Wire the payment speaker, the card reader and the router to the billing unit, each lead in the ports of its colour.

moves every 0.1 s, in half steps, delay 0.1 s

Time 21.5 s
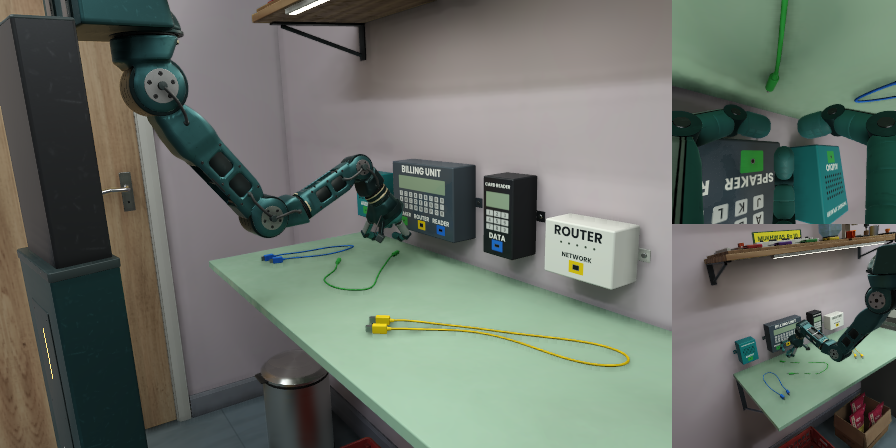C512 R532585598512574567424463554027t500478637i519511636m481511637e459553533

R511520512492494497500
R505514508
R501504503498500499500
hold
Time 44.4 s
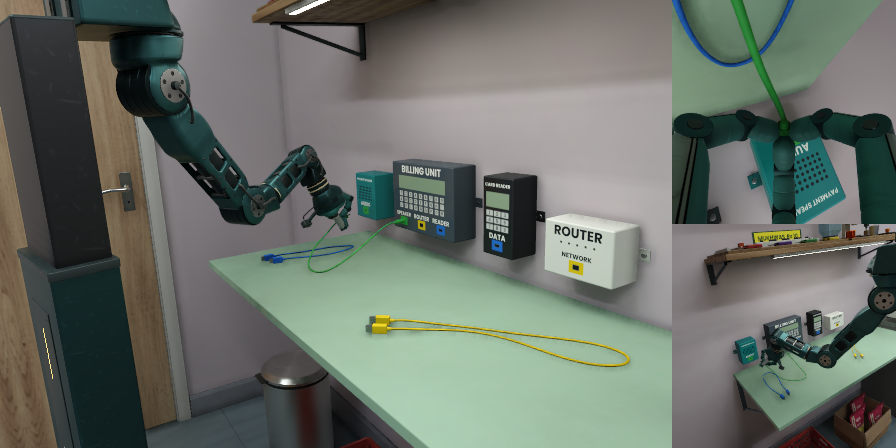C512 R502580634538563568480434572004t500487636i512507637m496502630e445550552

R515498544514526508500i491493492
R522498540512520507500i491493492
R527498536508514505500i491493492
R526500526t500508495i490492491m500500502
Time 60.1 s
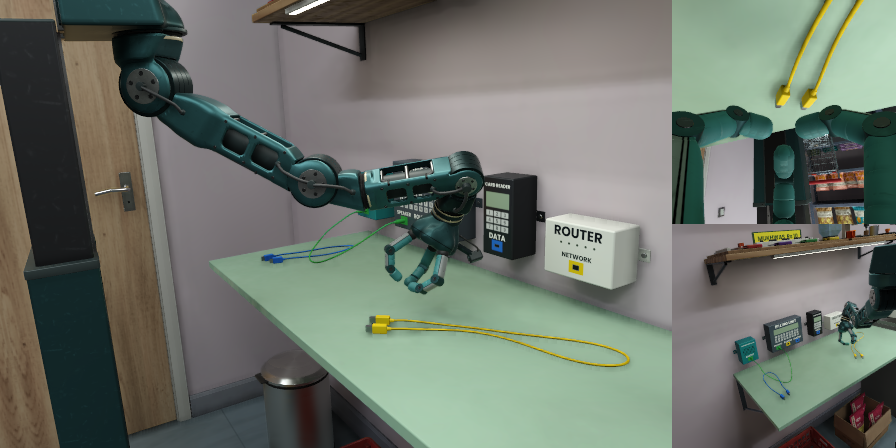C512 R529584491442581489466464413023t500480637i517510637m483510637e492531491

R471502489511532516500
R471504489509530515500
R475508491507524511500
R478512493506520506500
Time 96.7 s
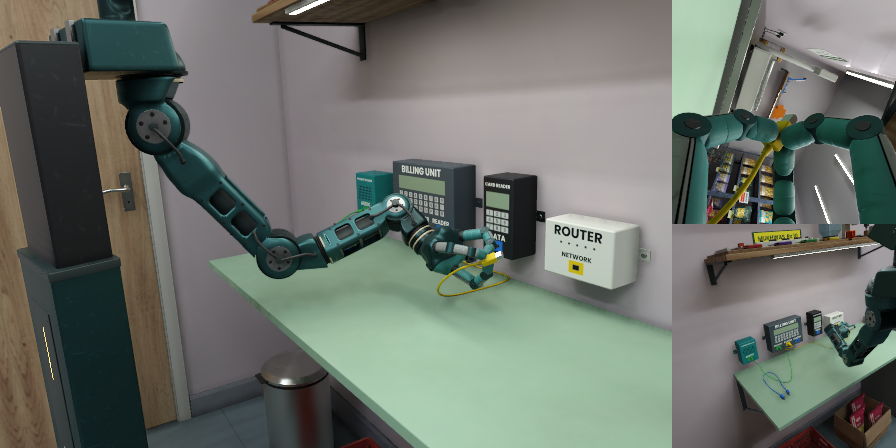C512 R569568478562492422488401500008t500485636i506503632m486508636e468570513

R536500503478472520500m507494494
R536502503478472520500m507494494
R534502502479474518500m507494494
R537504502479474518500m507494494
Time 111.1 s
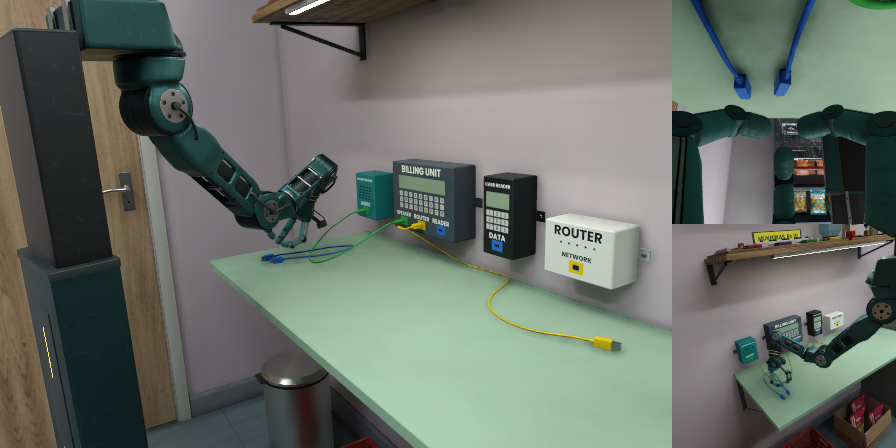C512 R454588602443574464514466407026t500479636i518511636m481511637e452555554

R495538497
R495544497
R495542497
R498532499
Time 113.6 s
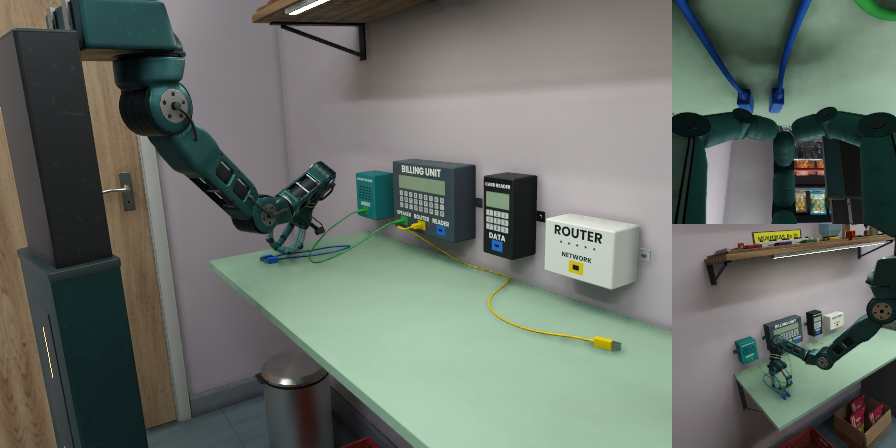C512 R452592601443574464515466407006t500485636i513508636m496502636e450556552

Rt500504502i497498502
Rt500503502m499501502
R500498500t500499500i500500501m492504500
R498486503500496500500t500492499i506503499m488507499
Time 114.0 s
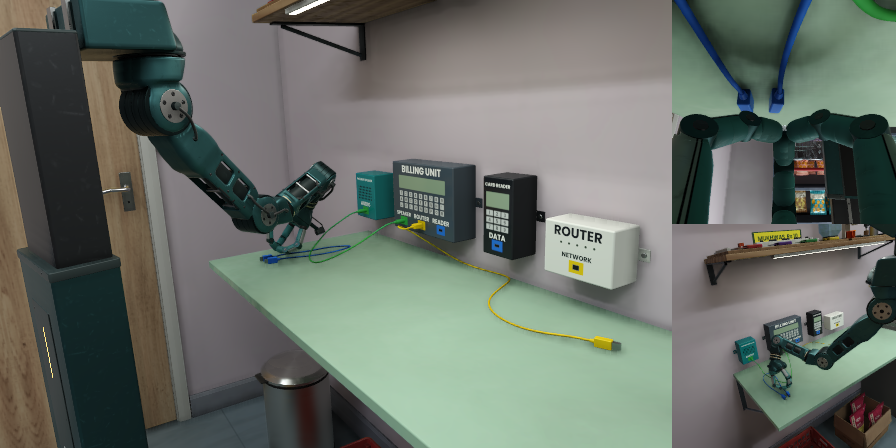C512 R452592601443574464515466407002t500489638i510506637m496503637e451556552

R492470509501490498500t500489500i509505499m486508500
R486464515501482498500t500491500
R481468519500476500500
R480480521500474500500m498501500
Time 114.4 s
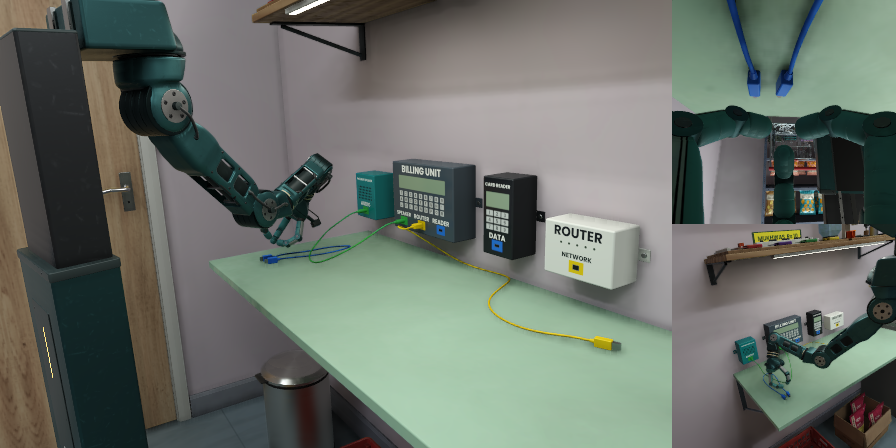C512 R451588603446575461521467408023t500479637i517510636m483510636e450554555

R481492519500474500500
R482504514500478500500
R484510511500484500500
R489514507500488500500
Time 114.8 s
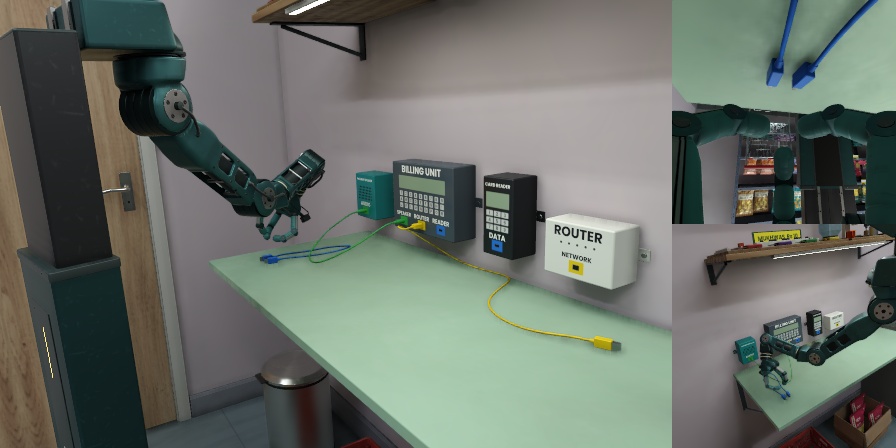C512 R447585606454574452537467413027t500478637i519511636m481511636e449549562

R492514505500490500500
R495510504
hold
R500500500
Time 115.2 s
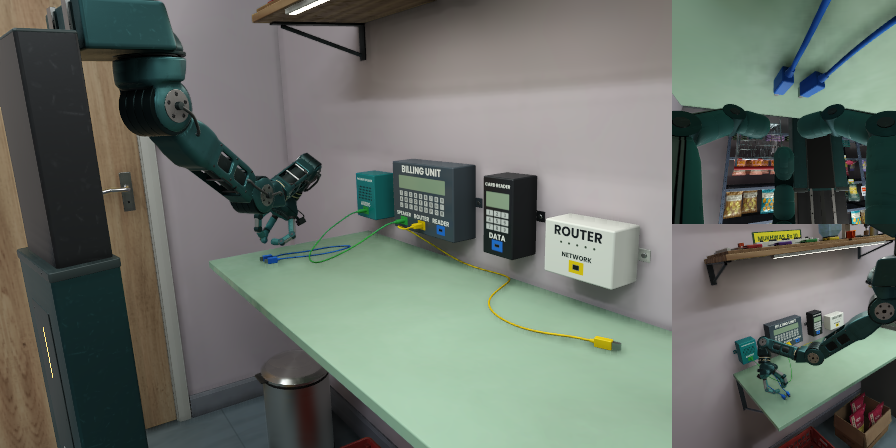C512 R445588608457574448543466416027t500478637i519511636m481511636e448547564

hold
R501502498
R499518497
R498534496
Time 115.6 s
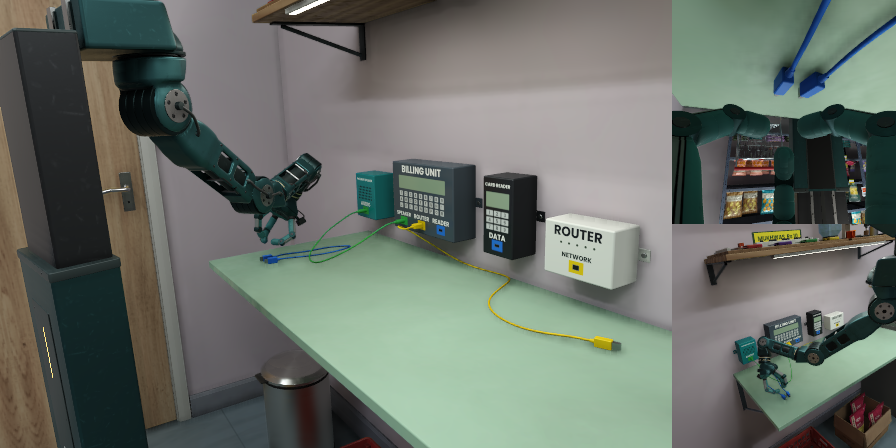C512 R445588607457574449543467416027t500478637i519511636m481511636e448547564

R496544495
R498542496
R499534497
R500524500
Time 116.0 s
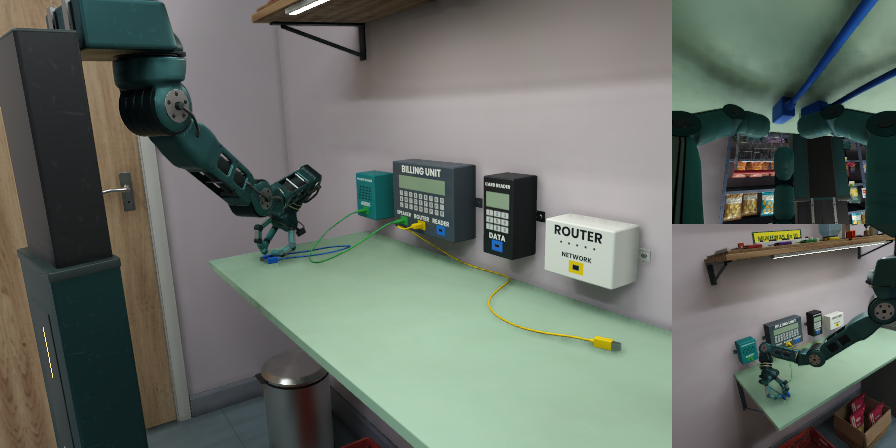C512 R445597607457574448543466416027t500478637i519511636m481511636e447549563

R500516500
R500510500
hold
Ri501501501
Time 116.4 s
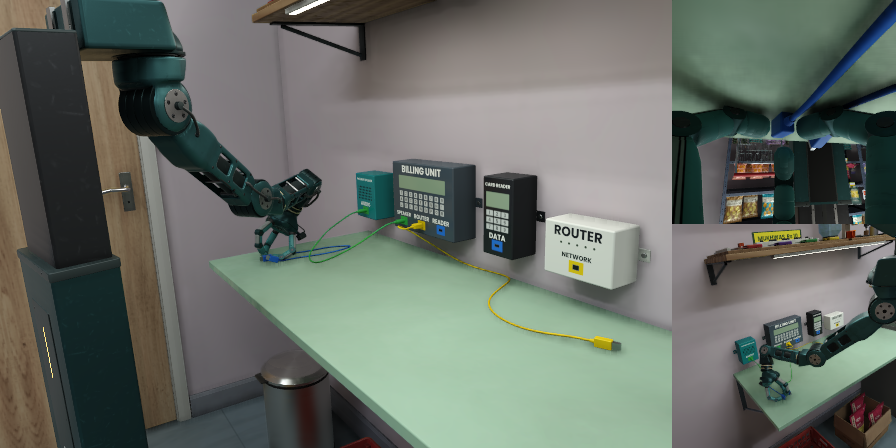C512 R445599606458575448543466416027t500478637i518510636m481511636e447549563

hold
Ri502501502
hold
Rt500503500i500500501m502499500
Rt500505500i496498501m504497500
Rt500505500
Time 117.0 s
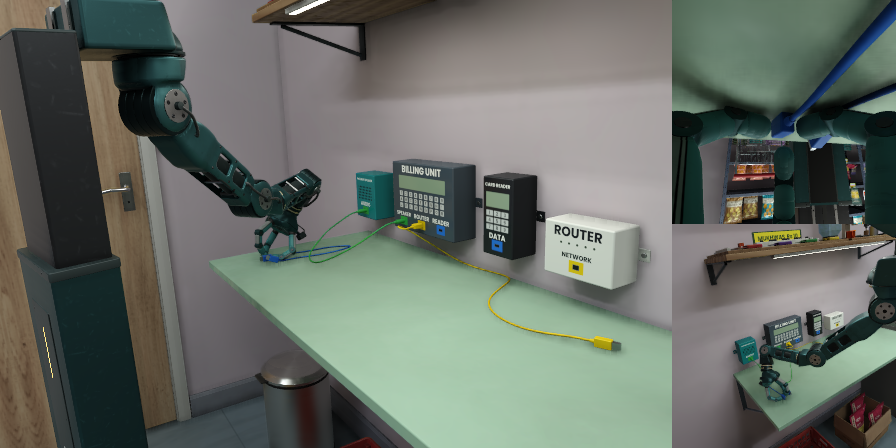C512 R445599607458575449542466416025t500479637i518510636m482511636e447549563

Rt500504500i496498500m504497500
Rt500504500i495497500m504497500
Rt500504500m504497500
Rt500499500i499500500m504497500
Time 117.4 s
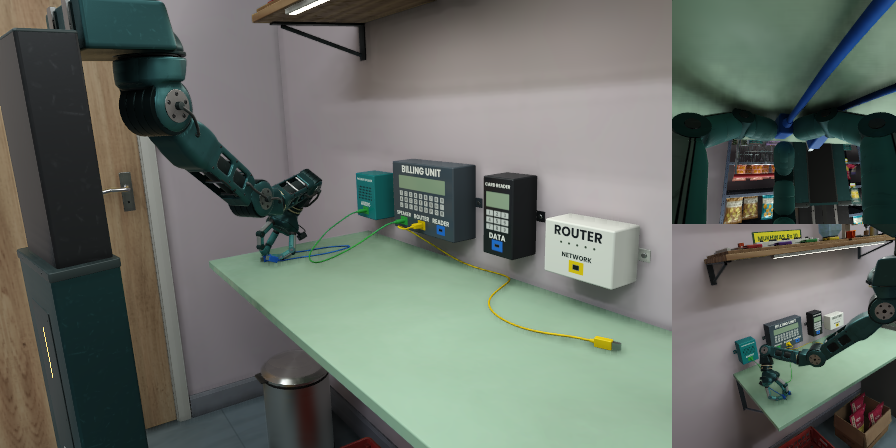C512 R445599607458575449542466416016t500484637i515509637m486508637e447549563

Ri500500499m505497500
Rm505497500
Rt500502498i497498498m502499498
Rt500505498i494497497m504498497
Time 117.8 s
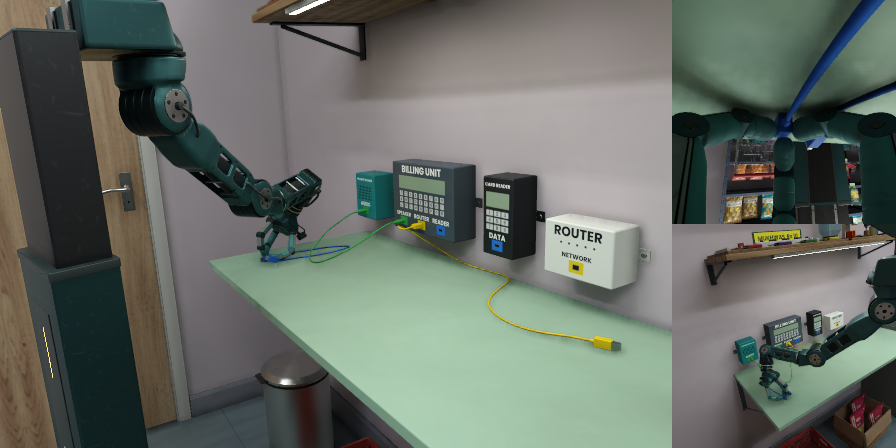C512 R445599607458575449543466416012t500484637i514508637m491505637e447549563

R498504499m504498497
R498500499t500504498i495497497m504498497
R498490499t500504497i494497496m504498497
R498480499t500505497i493496496m504498498
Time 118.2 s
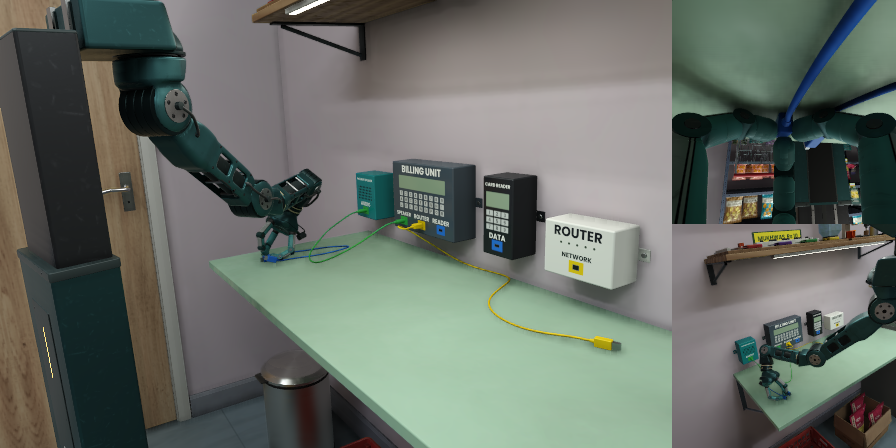C512 R445599607458575449543466416009t500485637i513508636m493504634e447549563

R498470499t500506496i493496495m503498498
R498464499i492495495m503498498
R500472500t500507496i491495494m503498498
R500488500t500507495m504498497
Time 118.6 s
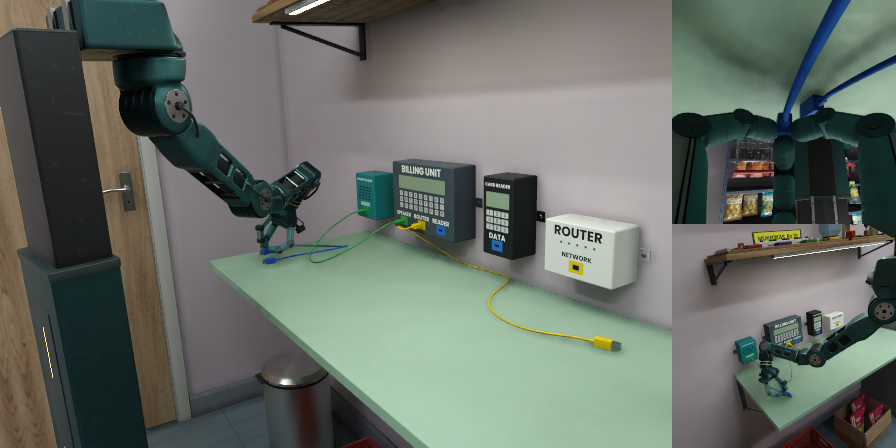C512 R445593606457575449543467416007t500485637i513508636m495503633e447549563

Rt500508495i490494493
hold
R502498501t500508494i489494492
R512486503505498496500
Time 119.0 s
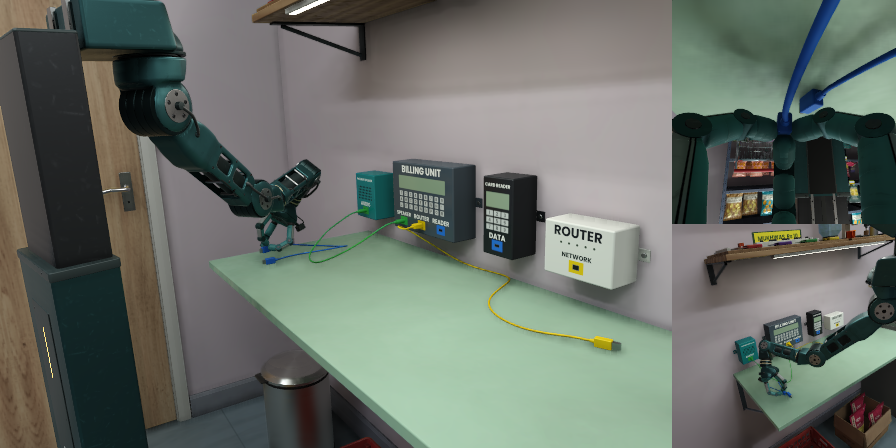C512 R445592606457574448543466416005t500485637i513508637m497502631e447549563

R527474505508496491500m501499501
R546470510515492483500
R561476512520488479500
R568484512522486476500
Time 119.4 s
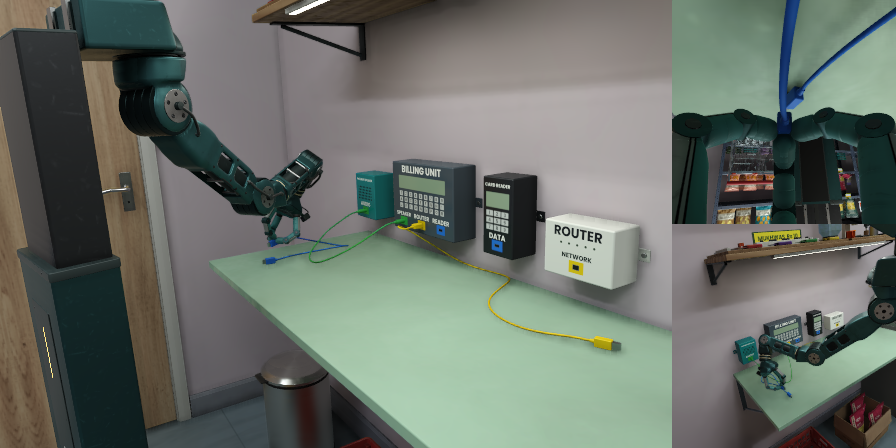C512 R452588608466581453544469415005t500485637i513508637m498501631e448548563

R572490509521484473500
R572494505521482470500
R569496503519480469500
R565498498516480470500t500509493i489493491m500500501
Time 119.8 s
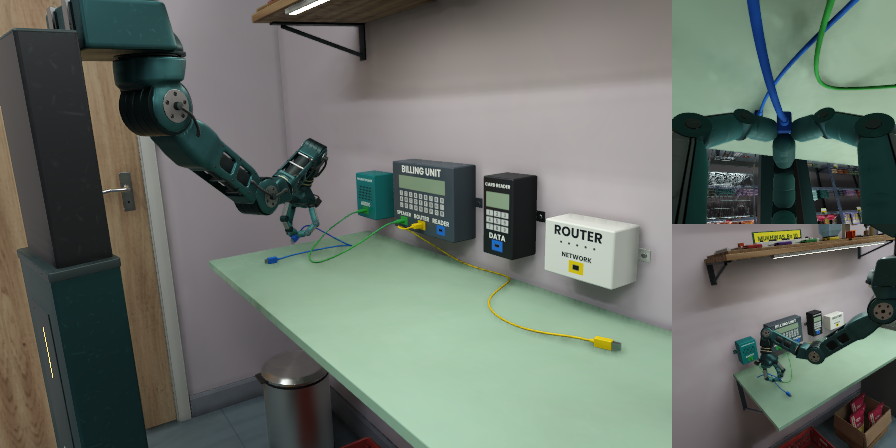C512 R466586610485591462547473416005t500485637i513508637m498501631e451548562

R564498495515478469500
R565498491513478471500
R563496490513476471500i489492491
R561496486512476470500i489492491
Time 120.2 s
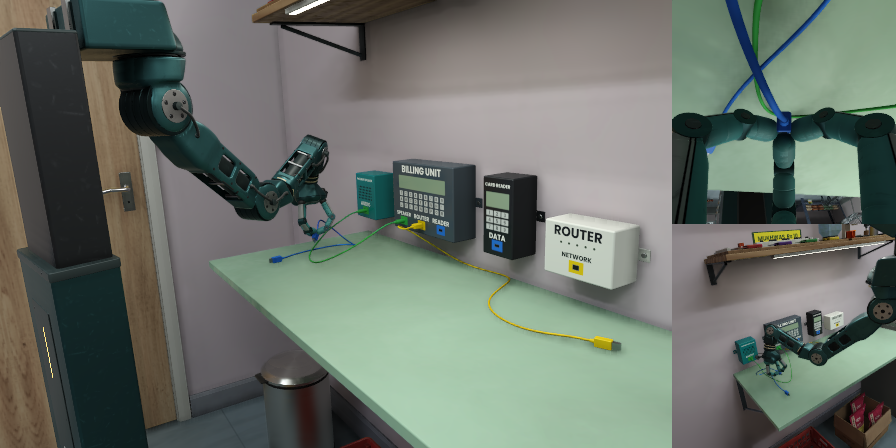C512 R482586609513595473555471422005t500485637i513508636m497501632e451550559

R560496483511476471500i489492491
R557494481510474473500i489492491
R556492478508472472500i489492491
R555492475508472472500i489492491
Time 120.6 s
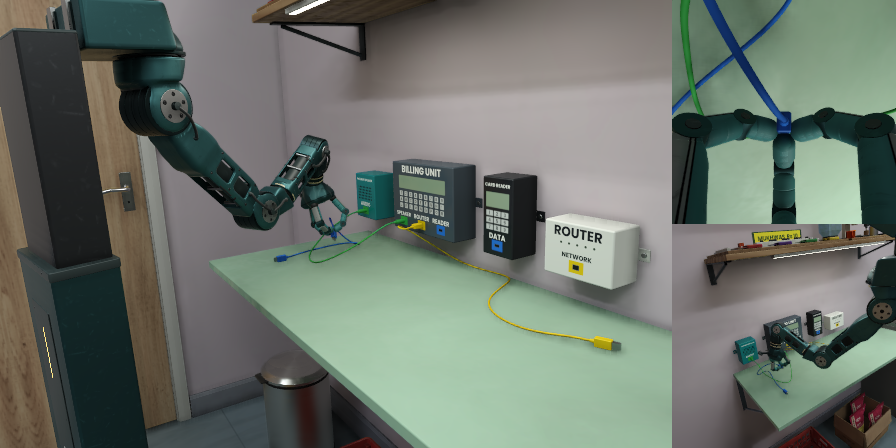C512 R493585606534593484561465429005t500485637i513508636m497501632e451555554

R554492474508472472500i489492491
R553488472505472473500i489492491m500500501
R551486471504472474500i489492491
R552486469504470474500i490491491
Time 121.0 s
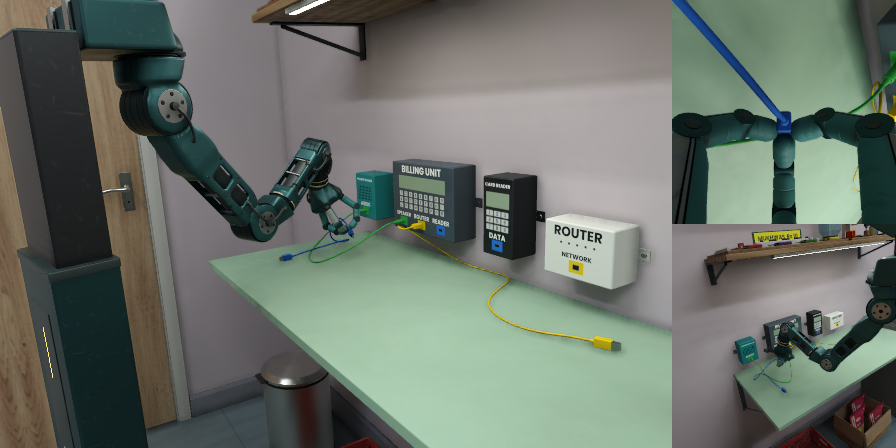C512 R505582601554584497567456440005t500485637i513508636m497502632e451560547

R551486468504468474500i490491491
R549482467505468477500t500510492i488491490m502499499
R547482466505468477500t500511491i487490488m503498498
R545484465505468477500t500512490i486489487m505498497
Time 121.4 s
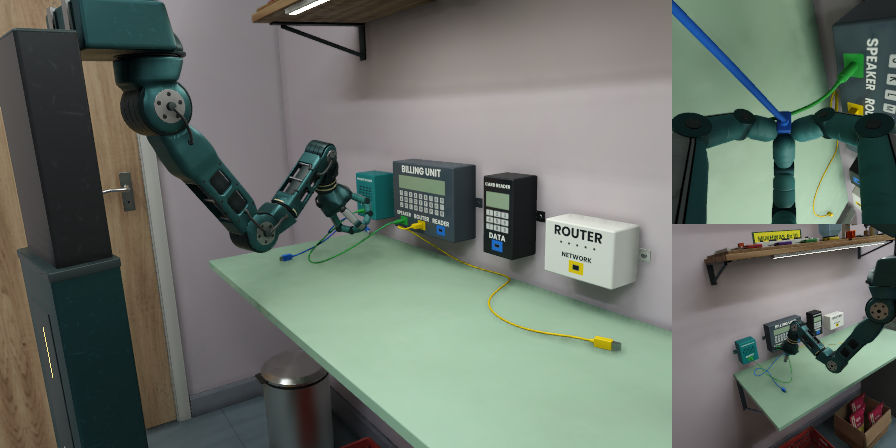C512 R517578593567572516570444455005t500485637i513508636m497502632e451564540

R547484463505468477500i486489487
R547484463505468480500i486489487
R547484463508468479500i486489487m501499500
R544486464508468479500i486488487
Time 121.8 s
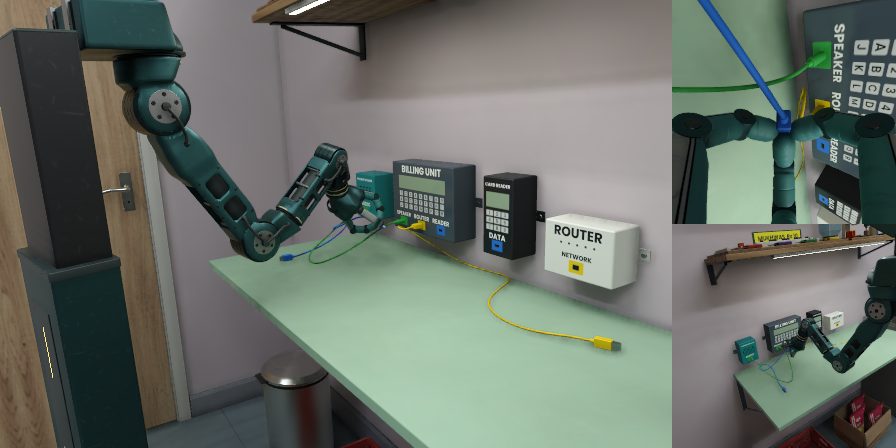C512 R527575586572560535569435469004t500485637i513508636m499501631e453567531

R542486463511468479500i486488487
R542488463513468480500t500510492i489490490m497502503
R542490463513468480500i490490490m496502504
R540494466514470481500i489490490
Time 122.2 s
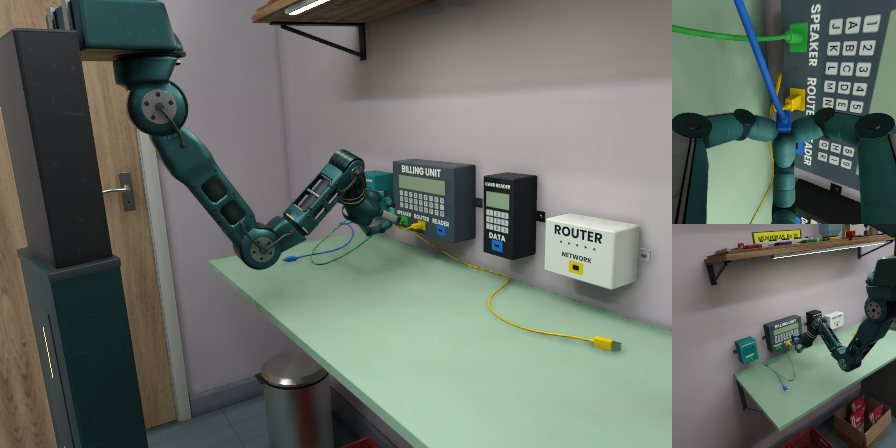C512 R535572579569546555565427479004t500485637i513508636m498501631e455568522

R539496468514470481500i489490490m498501502
R536502468517470480500i489490490m501500500
R535506470518472478500i489490490
R533514473521474478500i489490490
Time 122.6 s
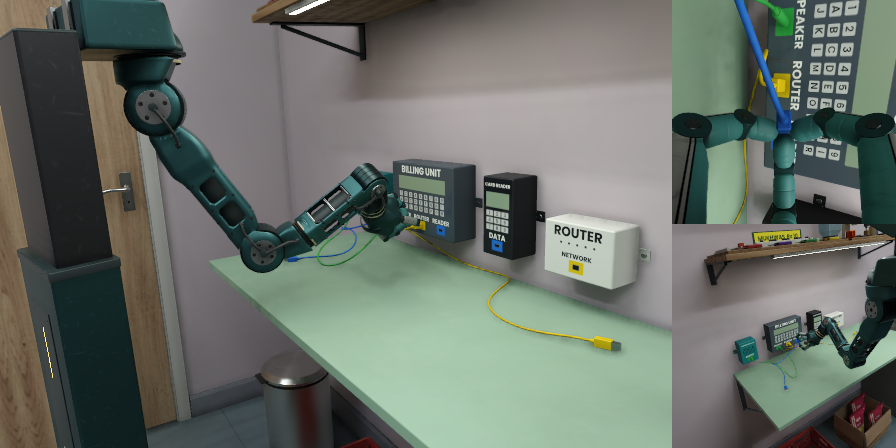C512 R543571572561529574558420484006t500485637i513508636m496502634e459567515

R533520478521476478500i489490490
R528526482521478478500i489490490
R525528487520482479500i489490490
R528524494517490484500i489490491
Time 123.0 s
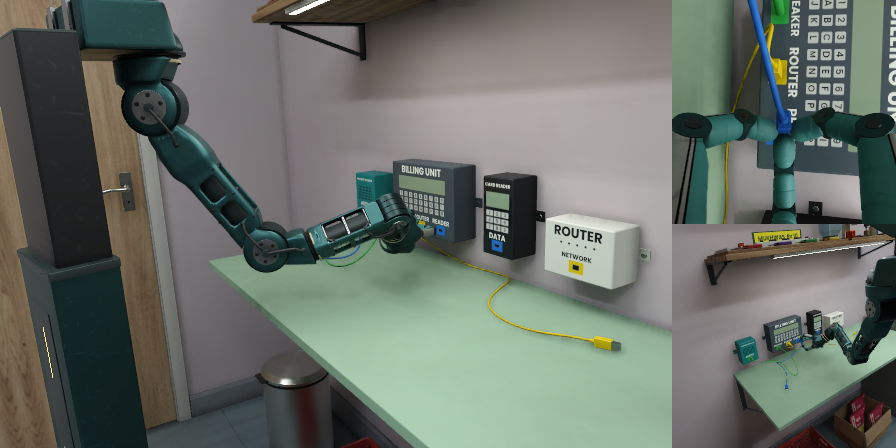C512 R549575568550508586547414480006t500485637i513508636m496502634e463566510

R532518501512494489500i489490491
R528510508507496493500t500509493i489490491m501500499
R522506509503498495500i489490491m501499499
R512502507501500498500i489490491
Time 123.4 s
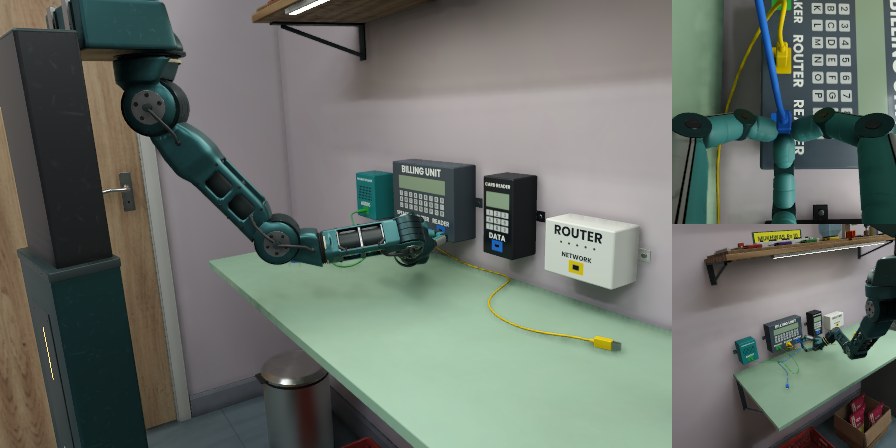C512 R555578569546497589542413475006t500485637i513508637m496502634e469561508

R505500503i489490491
Ri490490491
Ri490490491
Ri490490491
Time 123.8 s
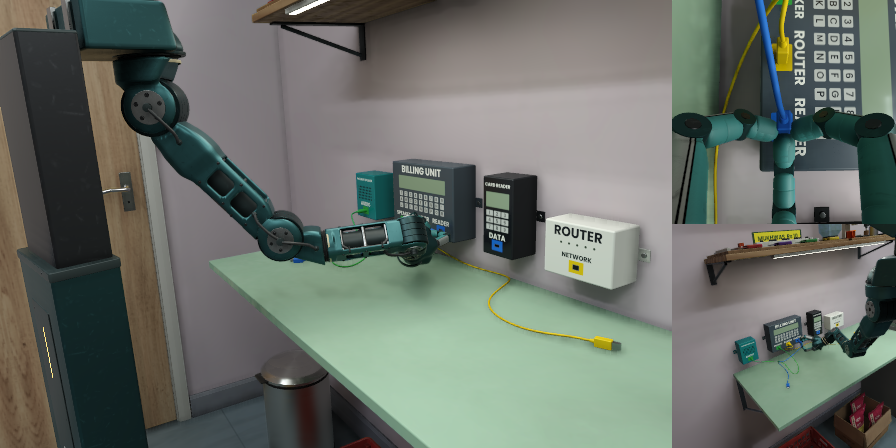C512 R556578569546497588541412475006t500485637i513508637m496502633e471560509

Ri490490491
Ri490490491
Ri490490491
Ri490490491
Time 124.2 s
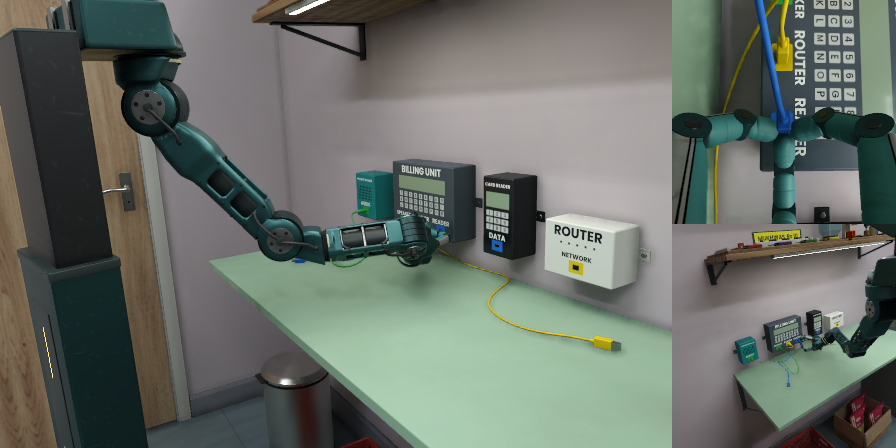C512 R556578569547497588541412475006t500485637i513508637m496502633e471560509

Ri490490491
Ri490490491
Ri490490491
Ri490490490
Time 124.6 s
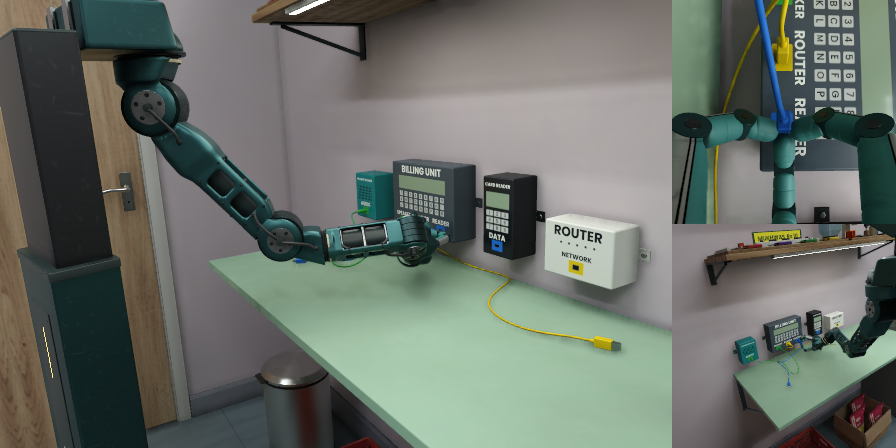C512 R556578569547497588541412475006t500485637i513508637m496502633e471560509

Ri490490490
Ri490490490
Ri490490491
R503500502501498503500i490490491m501500499
R507502507500496507500i490490491
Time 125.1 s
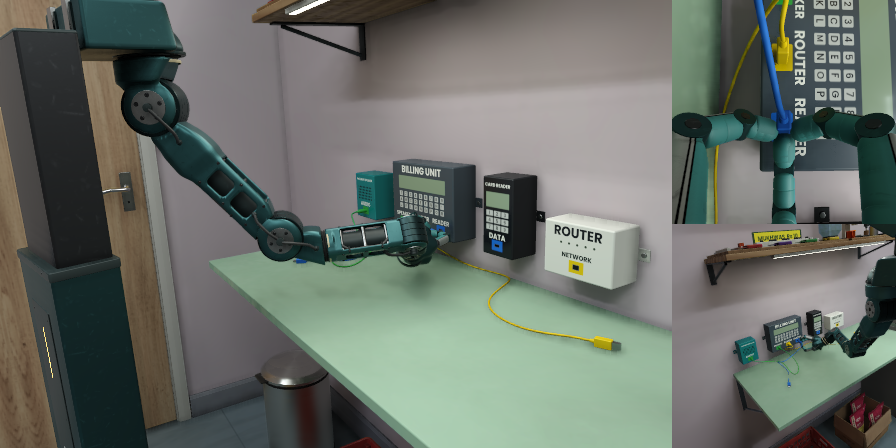C512 R556578569547497588541412475006t500485637i513508636m496502633e471560509

R509500508499496509500i490490491
R507502507t500508494i491492493m502499498
R507500504t500507495i493493494m500500499
R507500504i493493494
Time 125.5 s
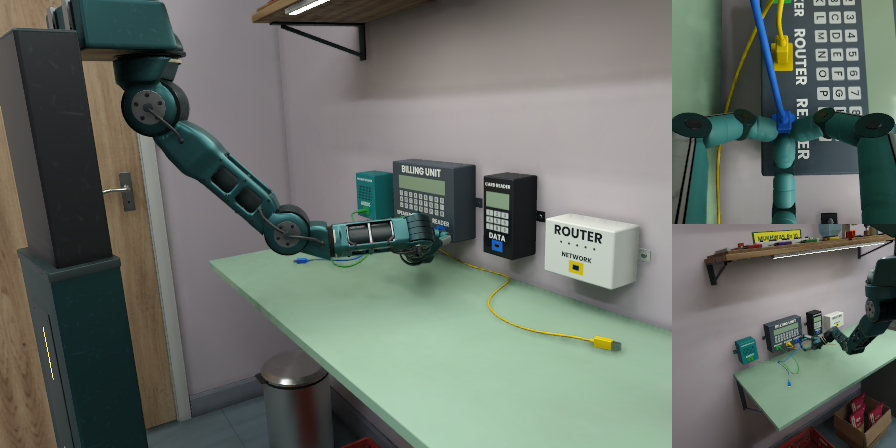C512 R558578570545499589546414476005t500485637i513508637m497502632e474557509

R510498504i493493494
R506500501500502500500i492493494
R504500498500506500500i492493494
R505500496500508500500t500508495i491492493m501499500
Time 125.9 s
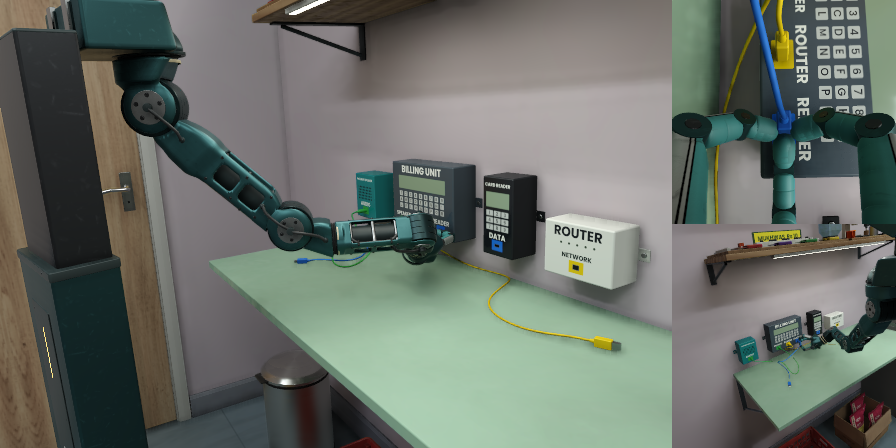C512 R559578571545499589546414476005t500485637i513508637m497502632e476556510

R508500495498506499500t500507495i492493493
R508500495500506500500t500508494i491492492m502499499
R506500499500508500500t500509494i489491491m502499498
R506500501500514500500t500510493i489490490m502499498
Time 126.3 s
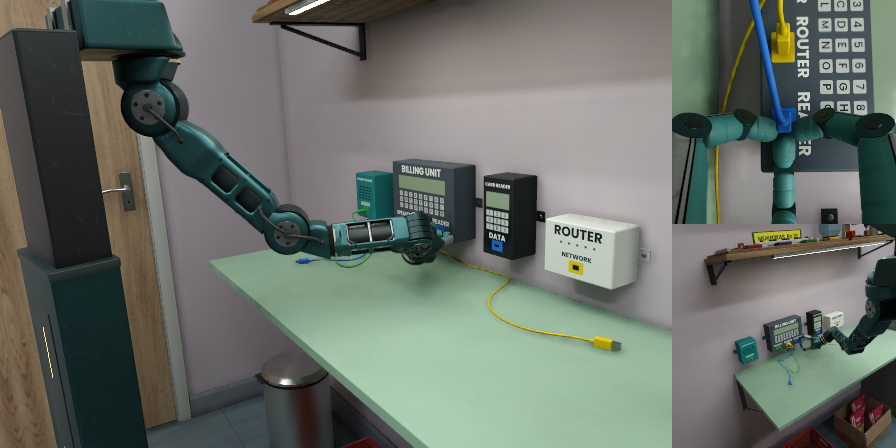C512 R560578570549499587544414474005t500485637i513508637m498501632e474557510

R508500503500516500500t500511492i487489489m504498497
R506500501500512500500t500512491i486488487m505497495
Ri486488487m504498497
Ri486488487
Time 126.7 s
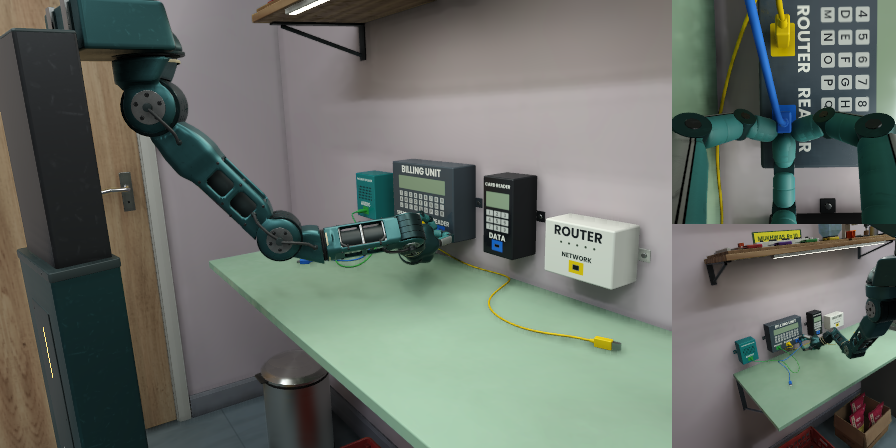C512 R560578570556499583542414471004t500485637i513508636m499500630e470561510

R506500501i486488488m503498498
Ri486488487
Rt500515488i482486483m506496495
Rt500520483i476483474m512493488
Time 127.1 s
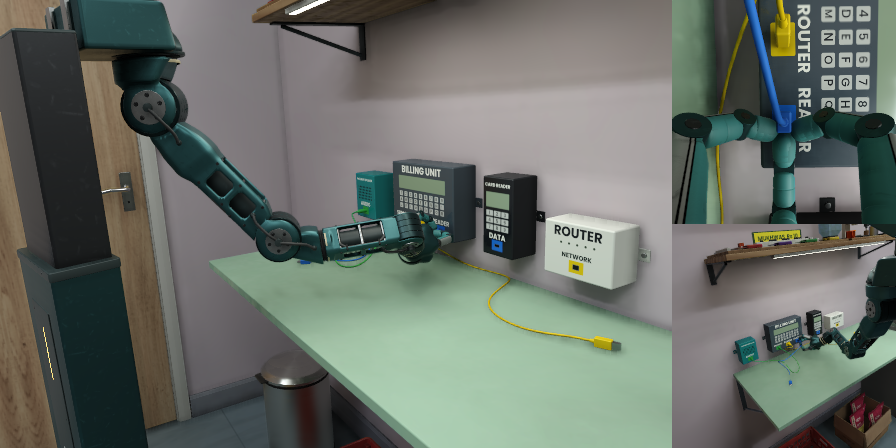C512 R560578570557499582542414471003t500485637i513508636m500500630e470561510

R508500503t500521482i476483473m513493487
R510500504i475483473m511494490
R511500502i476483474m506497496
R512500503i476483474m500500502
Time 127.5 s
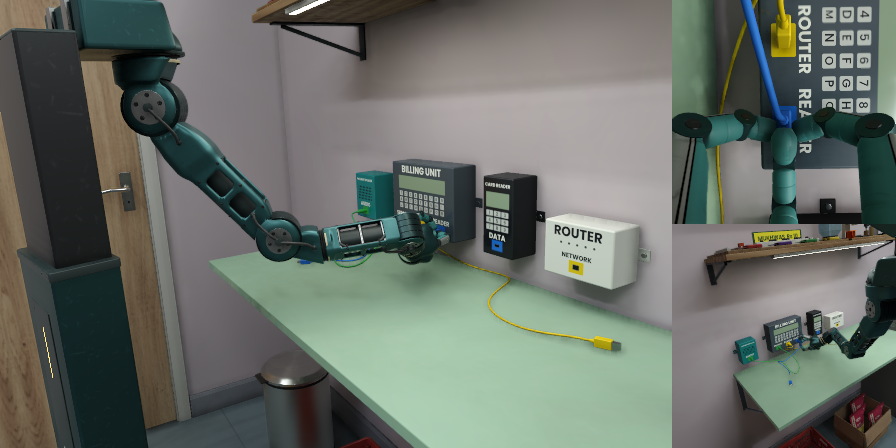C512 R560578570556499583542414471011t500486637i513508636m510494619e470561511

R513500506i476483474m499501503
R515498507i475483474
R516498508i476483474
R518498509i476483474
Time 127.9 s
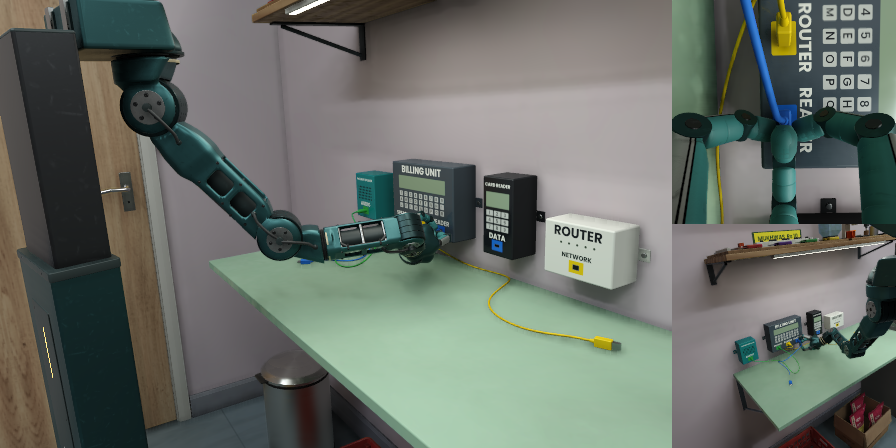C512 R561578570556499583542414471012t500486637i513508636m511494620e470560511

R518500509i476483475m499501503
Ri476483475
Ri475483475
Ri475483475
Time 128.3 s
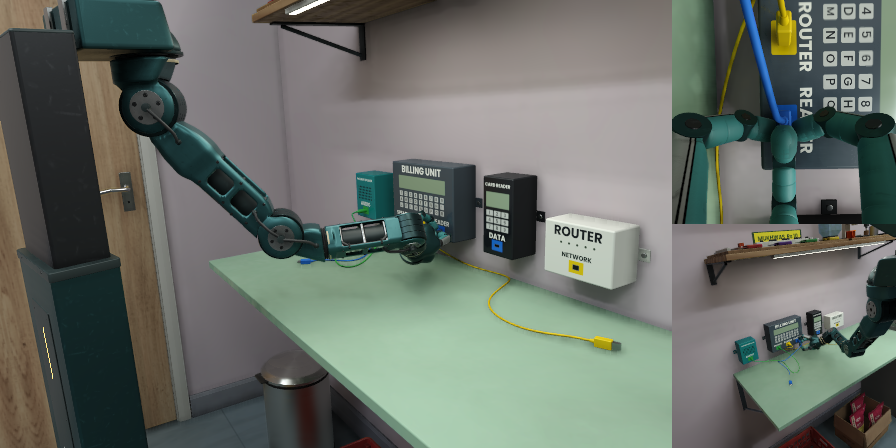C512 R561578570556499583542414471012t500486637i514508636m511494620e471559511

Rt500520483m500500501
R518498509
R521498511
R525498513
R528498515
R525500516
Rm498501505
